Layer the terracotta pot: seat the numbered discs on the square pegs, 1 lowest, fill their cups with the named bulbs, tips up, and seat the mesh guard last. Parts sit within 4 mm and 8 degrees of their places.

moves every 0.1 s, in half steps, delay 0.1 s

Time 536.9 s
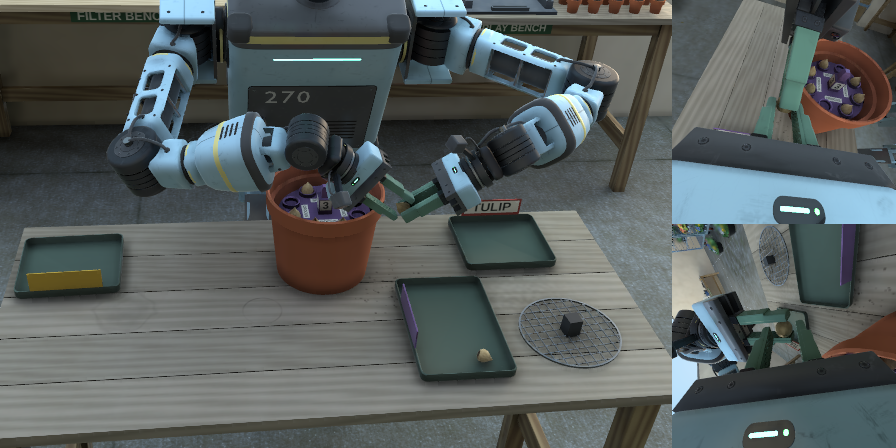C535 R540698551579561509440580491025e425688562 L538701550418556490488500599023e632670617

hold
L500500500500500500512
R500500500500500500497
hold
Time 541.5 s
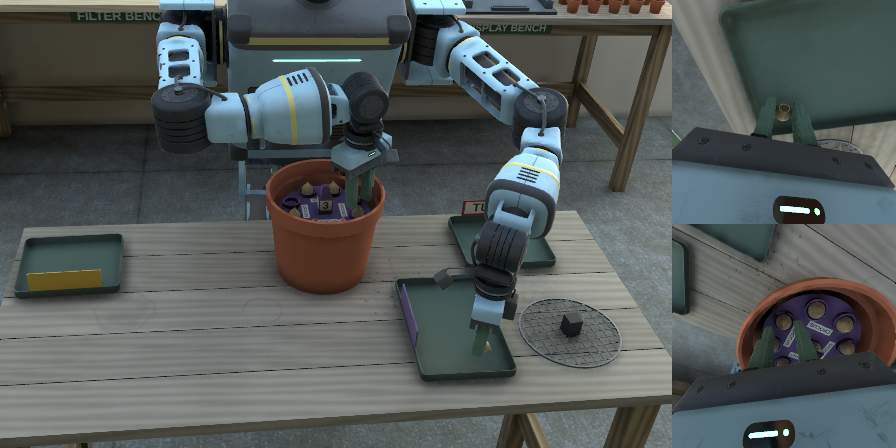C535 R522707572505600501429504430028e444661558 L573741516495600499535503594023e604669587

R520418466508528463500 L452384543488574523500
R527442451515538450500 L447376550483584526500
R530472444520542446505 L445380554479586528500
R532492442526544443500 L445392554475586527500e538474536
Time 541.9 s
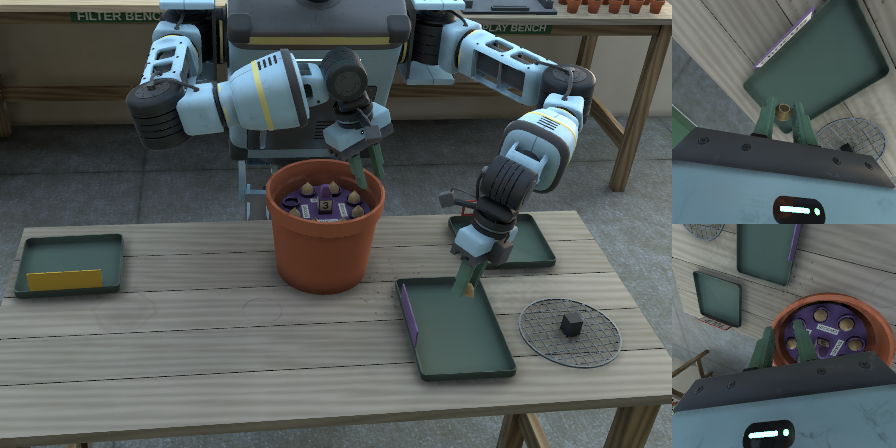C535 R527694564534594505420532449028e436661557 L564719525478597496575520563023e613662593

R532500442530542442500 L445408552469586527500
R527502449531536448500 L445438552463584526500
R522504459528528457500 L445470554459582527500
R516500476521518470500 L447490552454578525500
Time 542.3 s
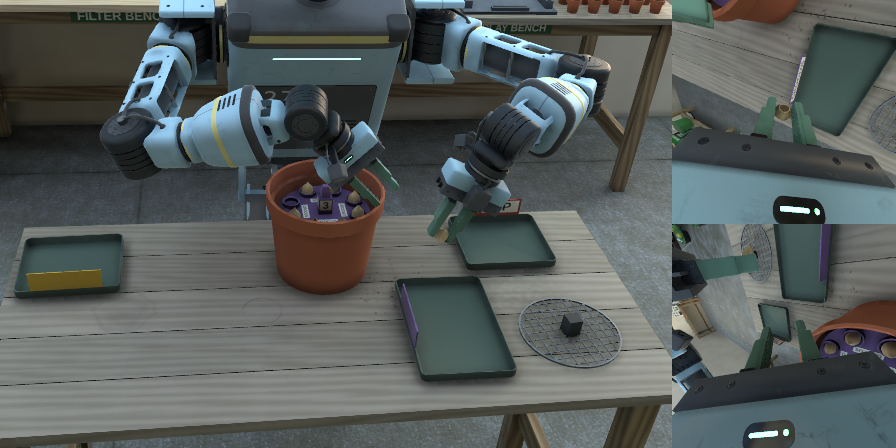C535 R534693552572568509433573485033e422681560 L551701538453588493588546491023e623661604

R507500489512510483500 L447498550450576525500
L451500545446572524500
R500502500500500498500 L460500538442568522500e520534532
L474500525436566523500e518534532
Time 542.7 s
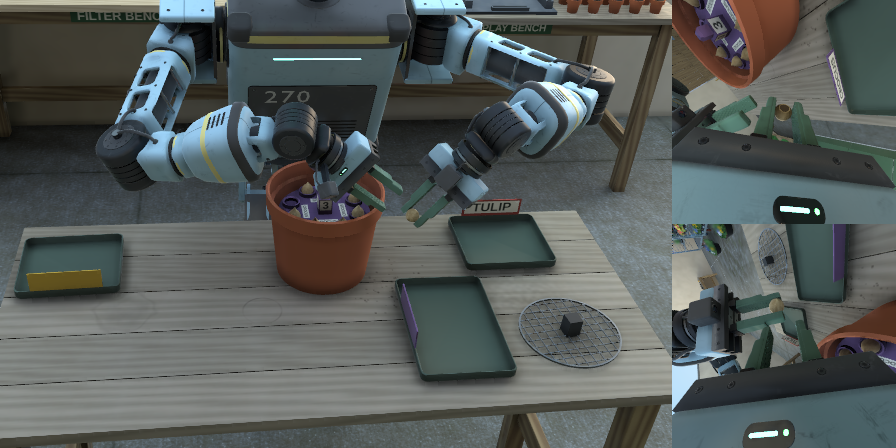C535 R535693550578562509439579492033e421685562 L540701548434575491557542430023e628669610

L487500513434562523500
R500500500500500500500 L496500504438552519500
L500500502445542516500
L500500500463528510500
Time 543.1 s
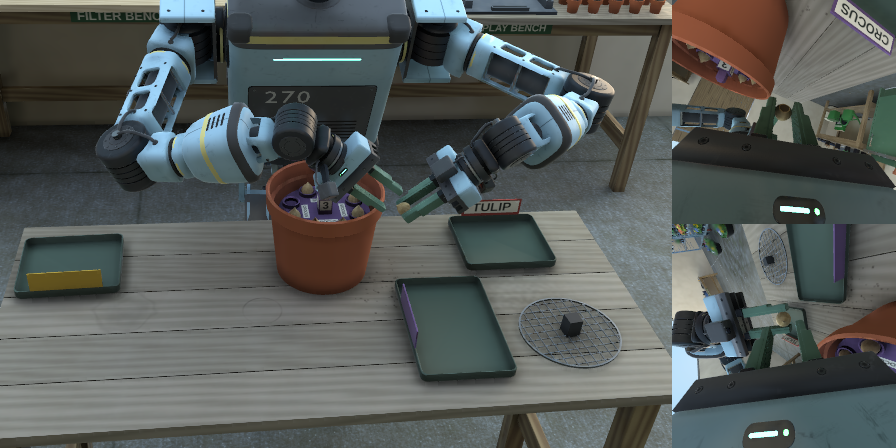C535 R535693550578562509439579492033e421685562 L539701550420559490518509402023e630677616

L500502500481514506500
hold
hold
hold
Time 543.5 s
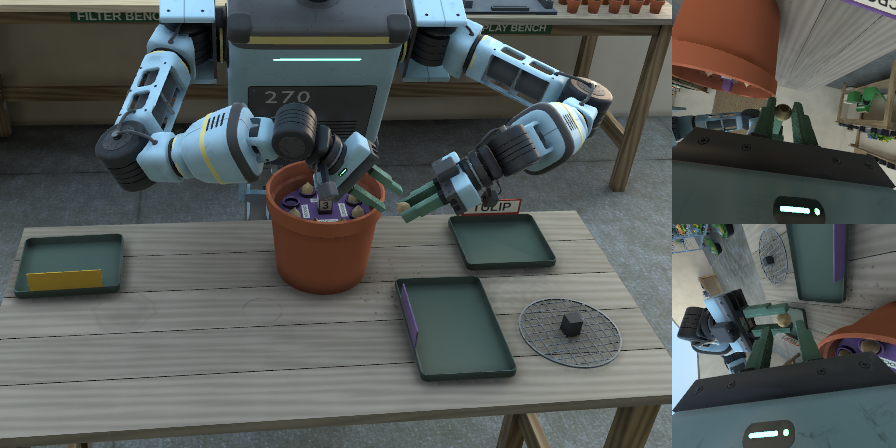C535 R534693550578562509439579492033e421685562 L538701550418556490512500401023e630679617

R502502502500500502500
R506504501498502504500
R514508502496502504500
R519514504496502504500
R521518504
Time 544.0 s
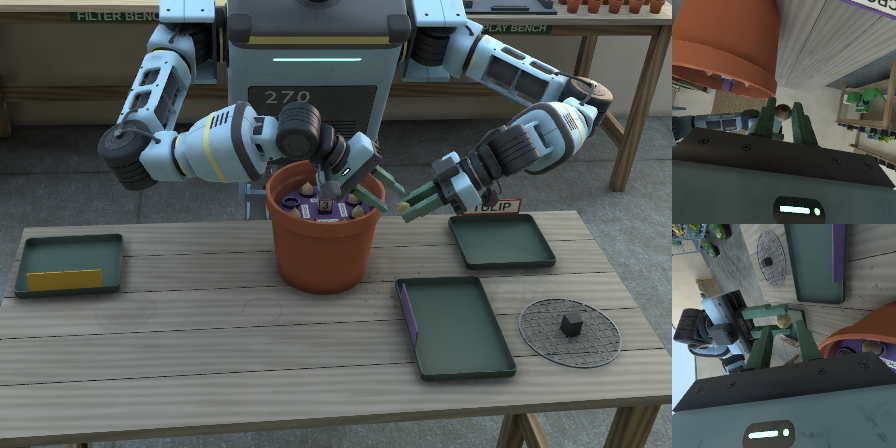C535 R537695551577564508437577492033e423684561 L539701550418556490512501401023e630679617

R520516502
R514512502
R508506501
hold
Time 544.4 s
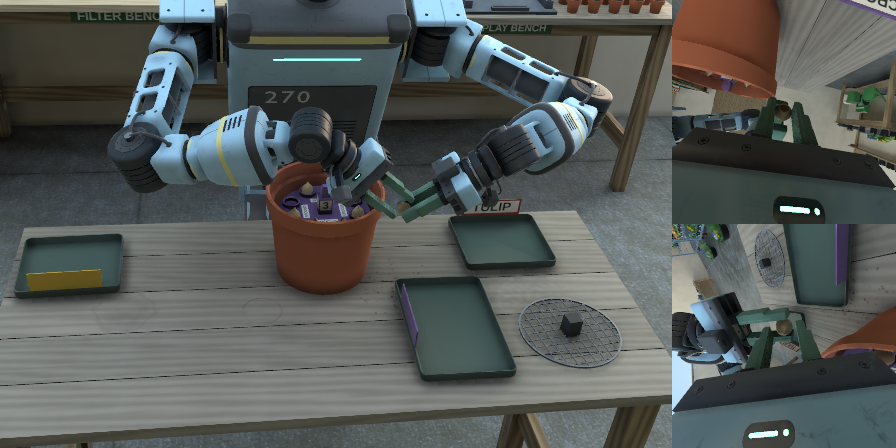C535 R540698551576564507436577492033e426685561 L539701550418556490512501401023e630679617

R500502498500500500487
hold
hold
R502502500 L500496500
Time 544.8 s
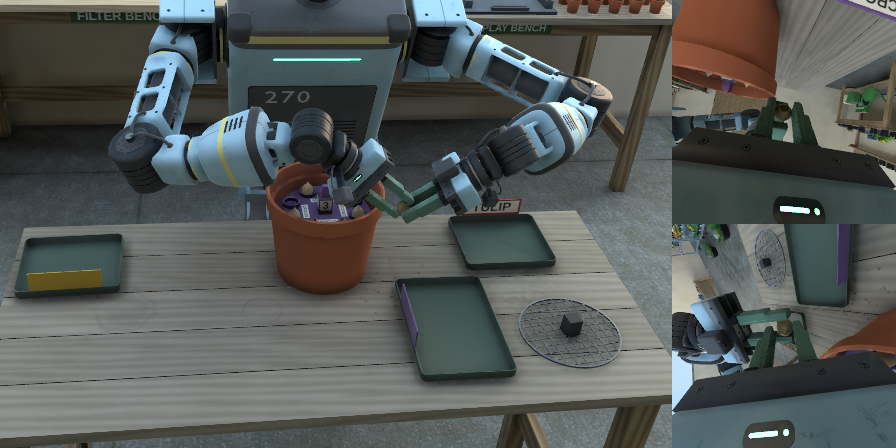C535 R540698551576564507436577492022e426685561 L539701550418556490512500401023e630679617

L500496500500500500512
hold
R500504498
hold
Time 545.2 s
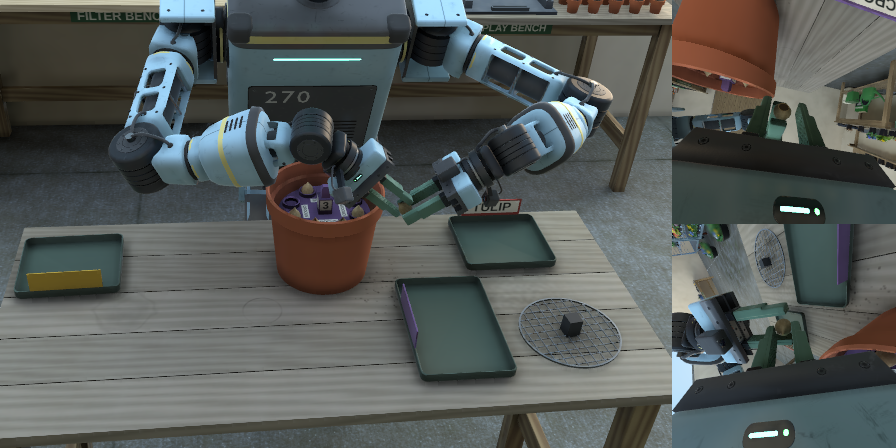C535 R540698551576564507436577492021e426686561 L539701550418556490513500401035e630679617

R498498500
R494494499 L508496501
R488490499 L518492500
R480490504 L542488498500500498500
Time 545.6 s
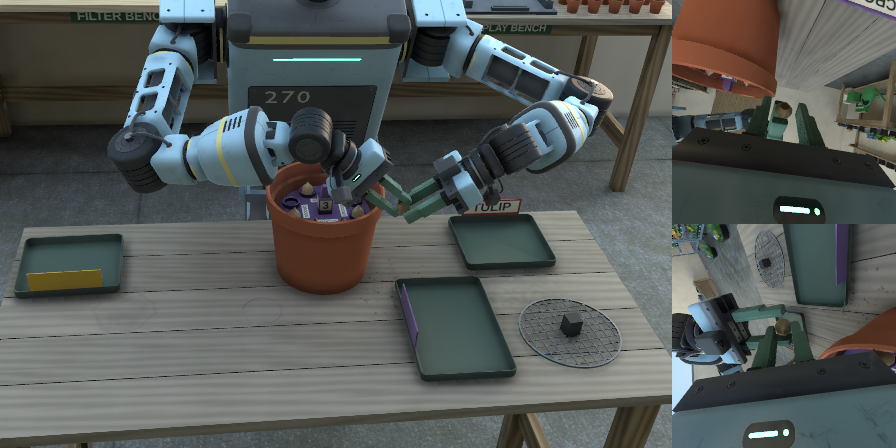C535 R539697551576564507436577492021e425685561 L540700550418556490512500401035e631678618

R469490511502502504500 L568486495501500492500
R454494525509510511500 L591488486504498481500
R440498537518520520500 L607496481507498471511
R430500544529534531500 L614504478510496461500e504462496
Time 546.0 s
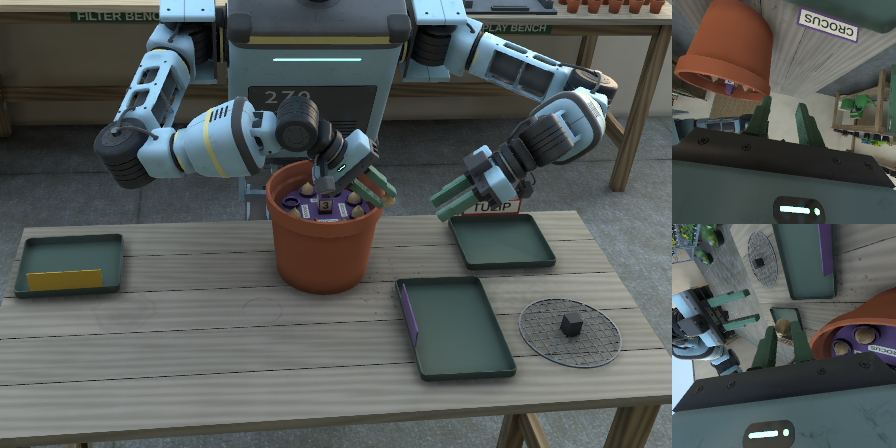C535 R529696556571570506430571502021e418682561 L559698547426567491514501401037e633674621

R426498546539546542500 L618512477511494455500e501462492
R425498548539556548500e487440491 L622534477511494453500e497474486
R425500548535562549500e495438492 L622562477511494453500
R425500550529566549500 L620590475509494453500
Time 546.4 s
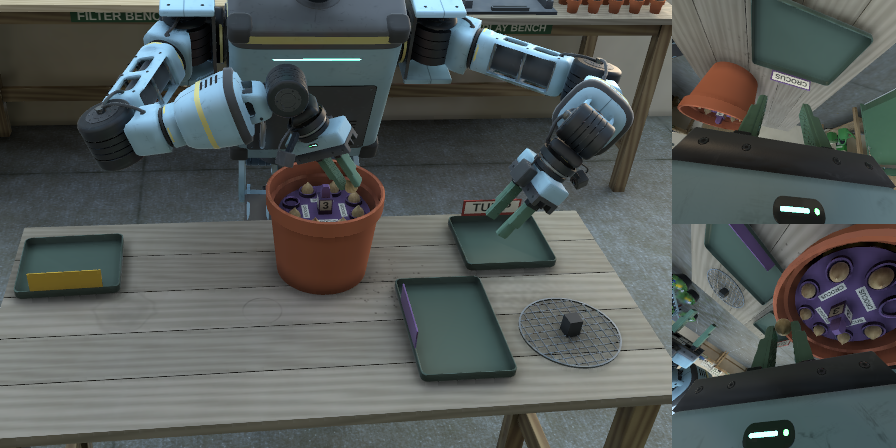C535 R513696566547588504422540549021e414671560 L585705542453588494519504402046e633668619

R423504550525570550500 L620614475509494451500
R425524548517570548500 L620624477509494451500
R426544546511568547500 L616620478507494453500
R438558539506558540500 L595598482504494461500
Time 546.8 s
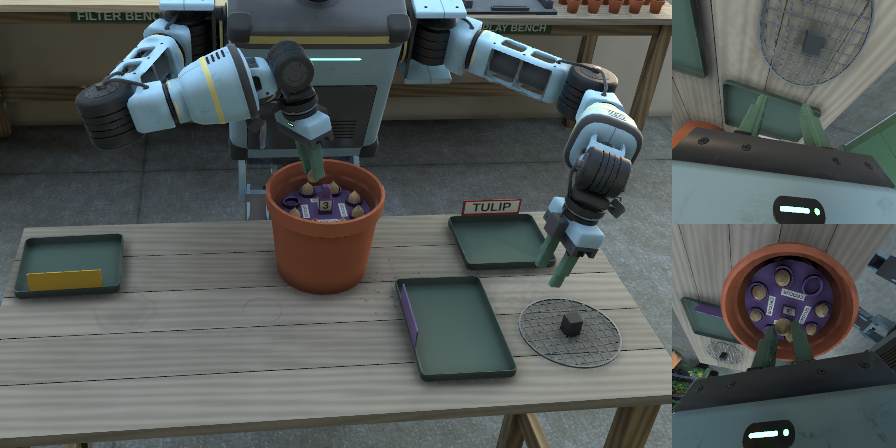C535 R496701577515599501451507587021e415663559 L611729537485599499524502403046e630672615

R453562529503546530500 L569574487503496470500
R474544517502528518500 L539544492502498482500
R489520507 L516520496
R498506502498502502500
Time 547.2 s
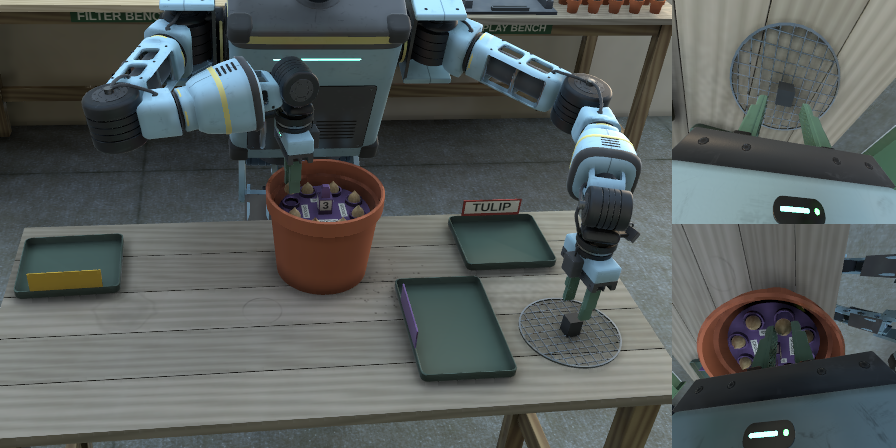C535 R490710581500600500472500596021e417665559 L621740535499600501527501404046e628675612

L500502498500500498500
R500500500500500500500
hold
hold
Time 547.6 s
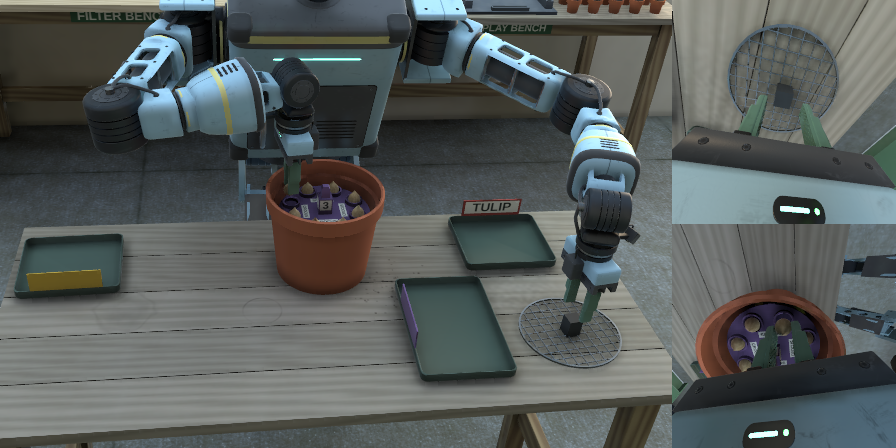C535 R490711581500600500472500596021e417665559 L621740535500600501527500404046e628675611

R502502502
R504506502500500502500
R504514500500500504500
R504520500
R502522502498500502500
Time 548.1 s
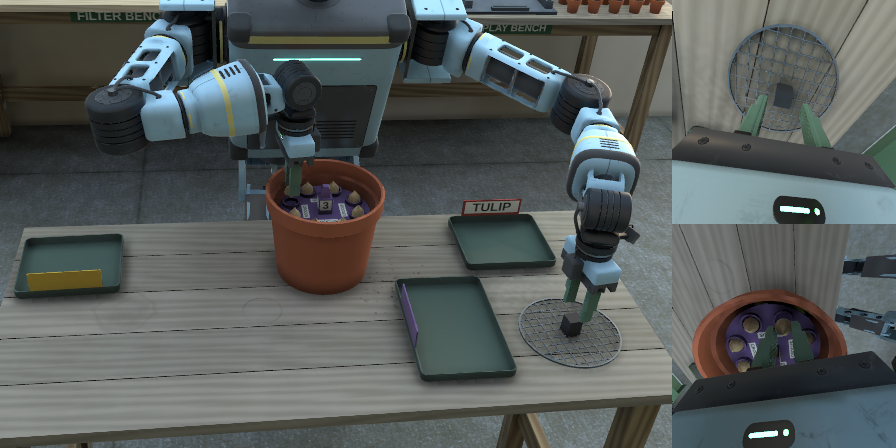C535 R490713581498600500472499596021e418667559 L621740535500600500527500404046e628675611

R500522502
R500514500500500500500
R500508498
hold
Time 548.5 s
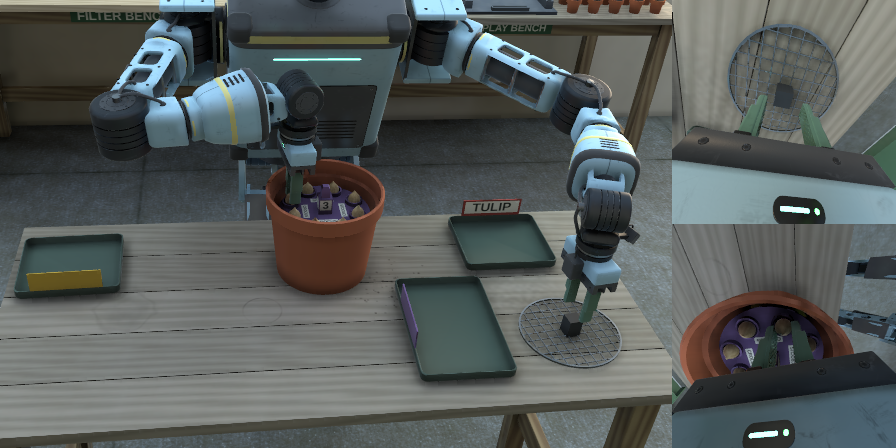C535 R491716581498600499472500596021e419669559 L621740535500600500527500404046e628675611

R500502500500500500507
hold
hold
hold
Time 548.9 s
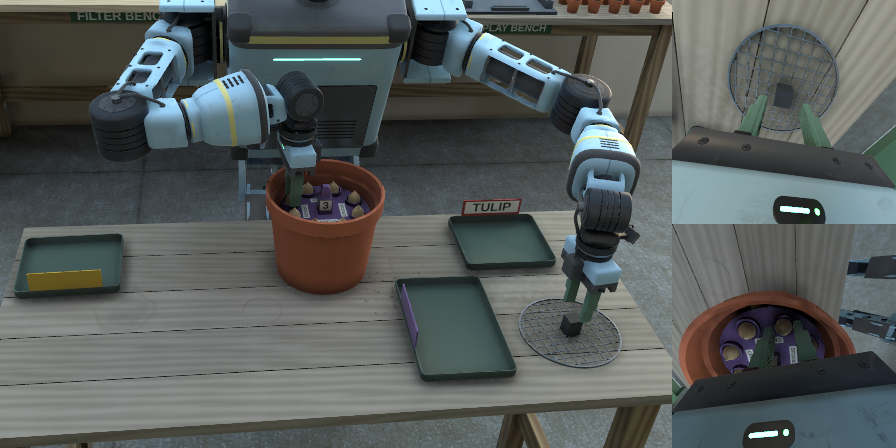C535 R491717581498600500472500596028e419669559 L621740535500600500527500404046e628675611

R500498500
R500490500e500486498
R500476500
R495450494
R487428487 L500498500
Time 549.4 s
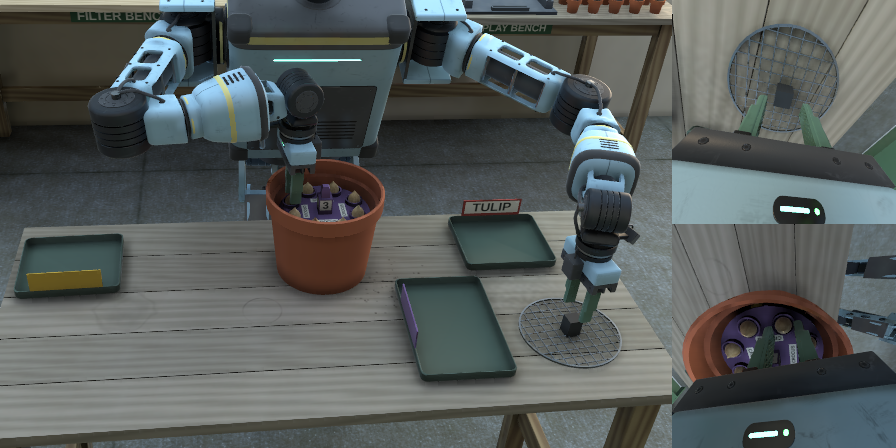C535 R490713581498600500472500596028e418665558 L621740535500600500527500404046e628675611

R464428466e455442511
R444440444e430440522
R428464425e415468529
R417488416
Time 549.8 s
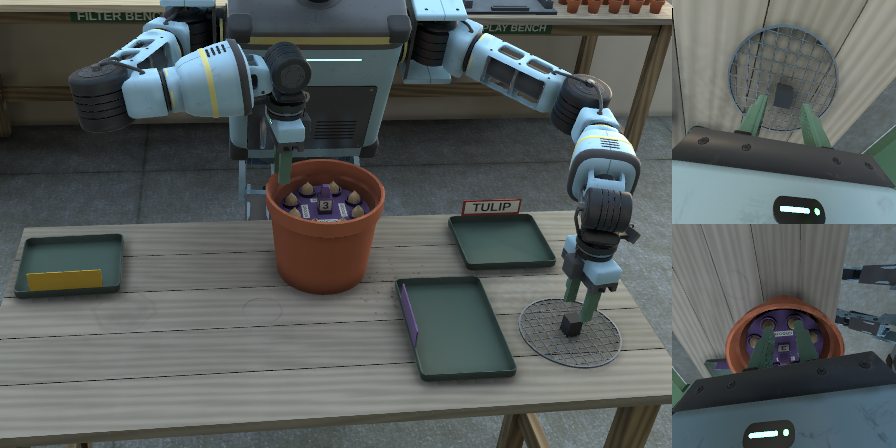C535 R481699572498600499472500596028e405654563 L621740535500600500527500404046e628675612

R412500415
R414500415500500500500
R421500422
R433500433
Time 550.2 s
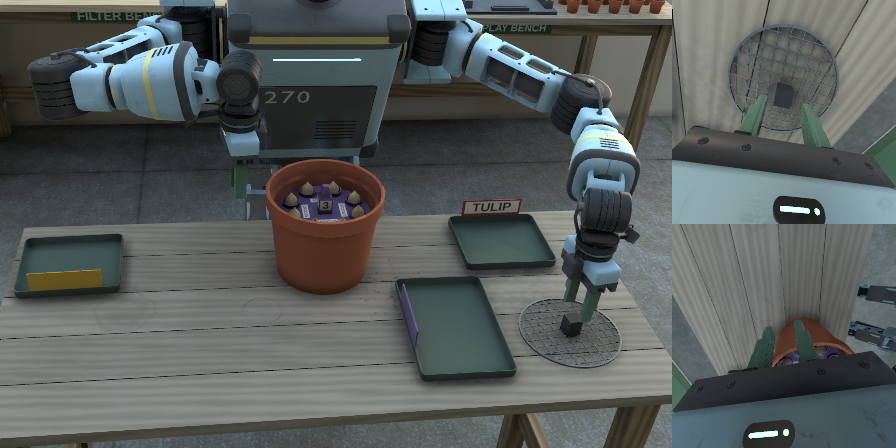C535 R465698555498600500472500596028e392657569 L621740535500600500527500404046e628675612

R455502455
R477502476
R493500491
hold
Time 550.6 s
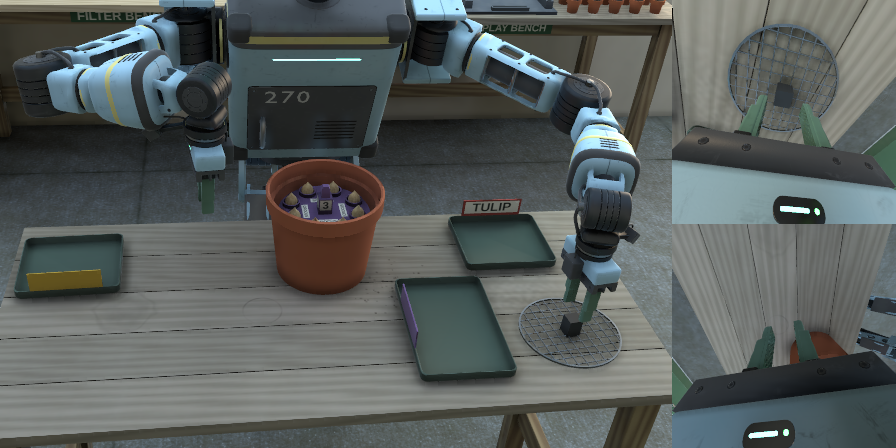C535 R454698545498600500472500596028e385658573 L621740535500600500527500404046e628675612

hold
R500500500 L500502500
L498508500
L498518502
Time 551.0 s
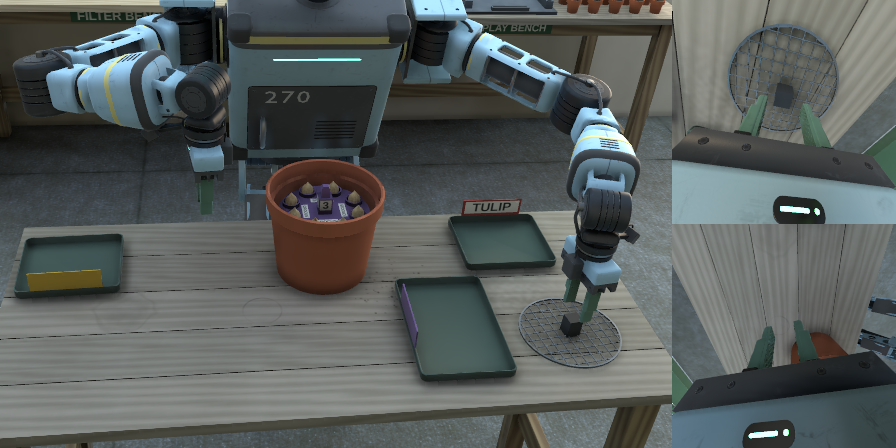C535 R454698545497600499472500596028e385658573 L621740535500600500527500404046e628675612

L500526502498502500500
L500530502
L500532500500500500500
L500524500
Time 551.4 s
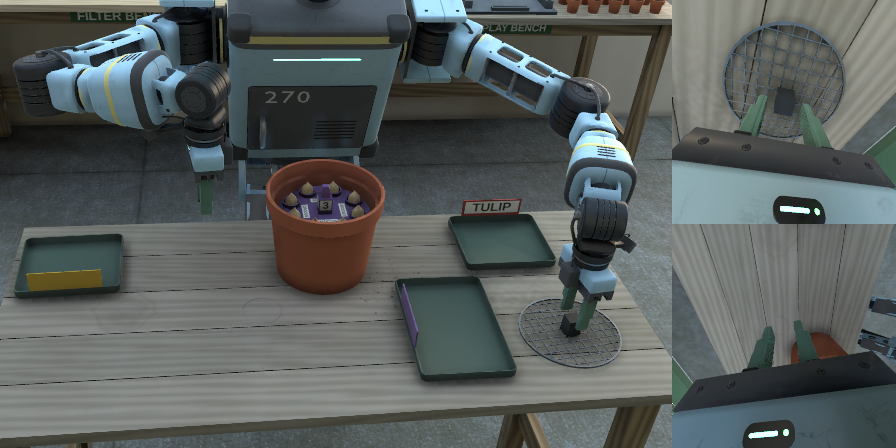C535 R454698545497600499472500596028e385658573 L621746535500600500526500403046e627677612

L500516500
hold
L500502500500500500470
hold
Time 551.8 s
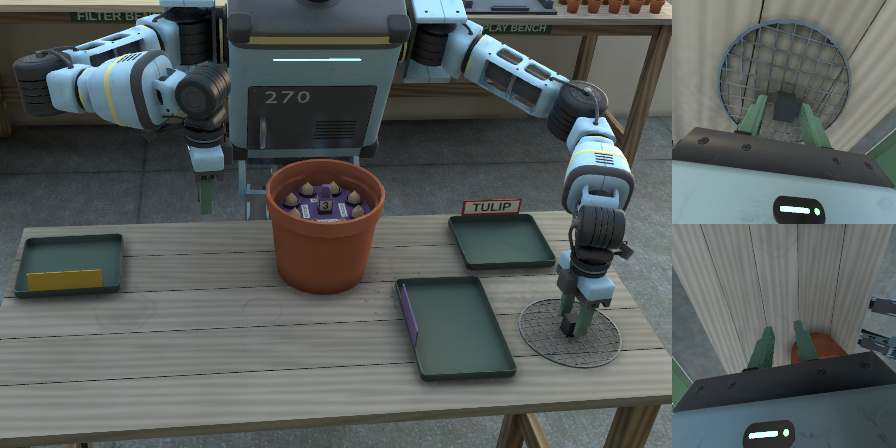C535 R454698545497600499472500596028e385658573 L621749535500600500526500403044e627679611

hold
hold
L500498500
L500492500
L494480503
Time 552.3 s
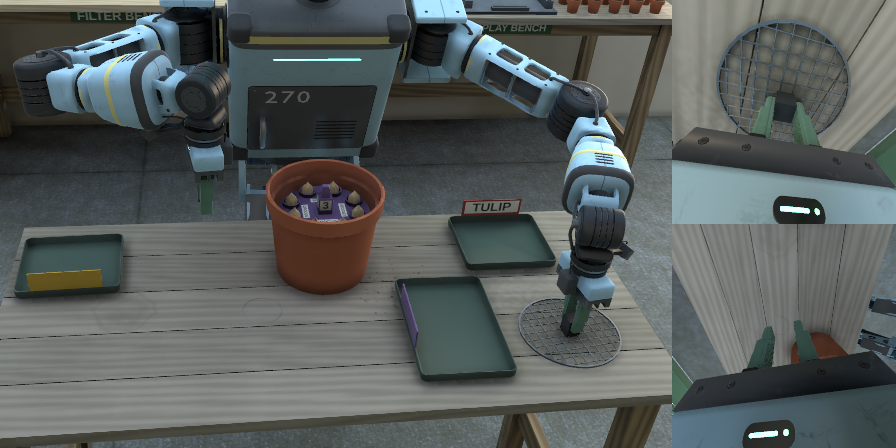C535 R454698545497600499472500596028e385658573 L621749535500600500526500403025e627678611

L477450509e511476507
L455420515e515464512
L426396526500502500500e515460512
L401384537502504502500e511462509
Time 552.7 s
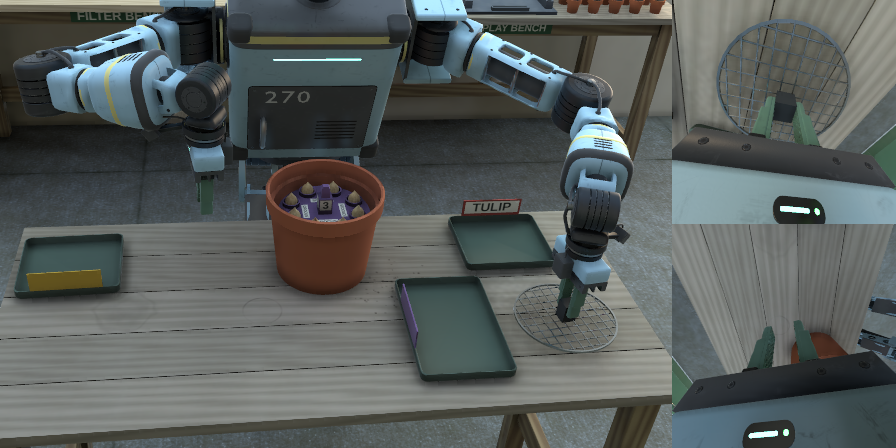C535 R454698545497600499472500596028e385658573 L616739537500600499526499403025e629674613

L388378540502504502500e504458500
L384380541
L382390543502504500500
L382404543
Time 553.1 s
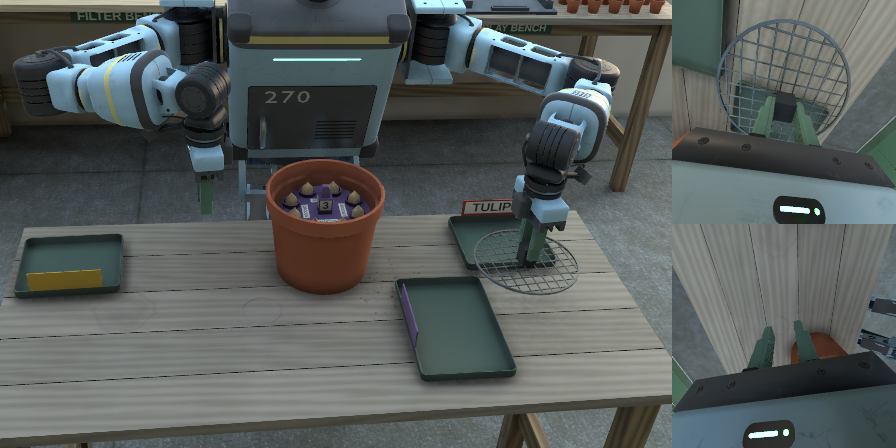C535 R454698545497600499472500596028e385658573 L593713545500600500524499403025e630665613

L382436541502504502500
L382464541500504502500
L382486541500504502500e461486452
L382496541
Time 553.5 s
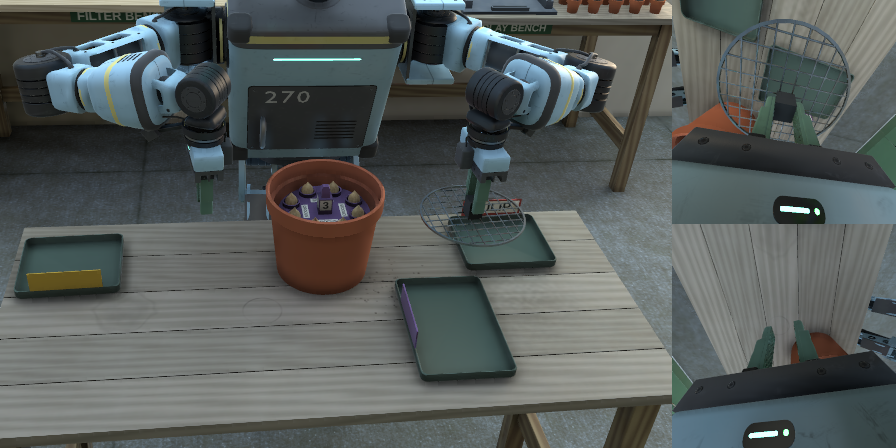C535 R454698545497600499472500596028e385658573 L565697556500600499521499402025e622659602

L382500541502504500500
L384500541
L384500541500504502500
L384500541500504502500e422488444
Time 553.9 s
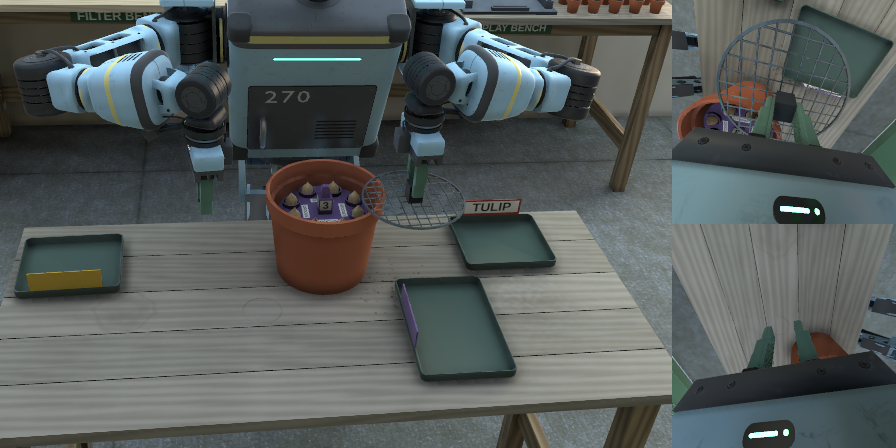C535 R454698545497600499472500596028e385658573 L542697564501600500519500402025e612658593

L384500541
L388500540500502500500
L403500534500504500500
L422500526
